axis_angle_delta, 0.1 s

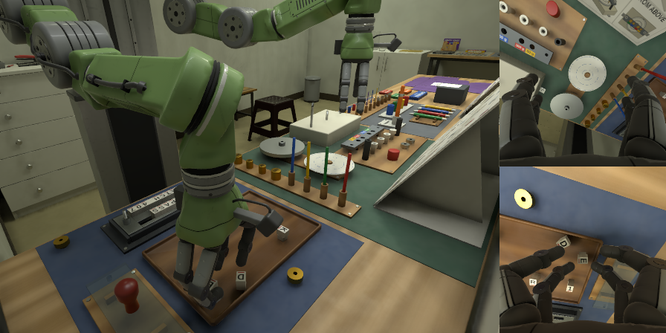R 591 -126 854, 0 -1 -100, 38 -93 1, 46, tips 18 -31 131, 18 31 130, -18 21 147, -18 -21 147. L 466 364 995, 0 0 -100, 57 -82 0, 126, tips 18 74 147, 18 -74 147, -18 -74 147, -18 74 147. Base. Camera 842 -270 1172, -69 57 -45, 65 76 -3

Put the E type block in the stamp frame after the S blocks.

right position: 0.0 0.1 -1.3; rotation: -0.08 0.23 0.97 0.3; gripper: 4.6; thumb: 0.0 0.0 -0.1; index: 0.0 0.0 0.0; middle: 0.0 0.0 0.1; ring: 0.0 0.1 0.0
left position: 0.0 0.0 0.0; rotation: -0.79 -0.61 0.00 0.1
base: 0.0 0.0 0.0
